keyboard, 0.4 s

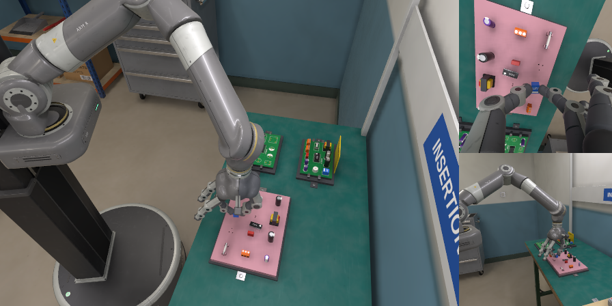R -12 730 467, -6 100 1, -99 -6 8, 10, tips 0 -18 176, 30 104 172, 0 15 178, -30 104 172. Camera 811, -3 73 69, 100 4 0

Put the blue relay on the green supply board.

> d40 r3 w80 q28 x10 index 0 -3 1 ring 0 -1 1
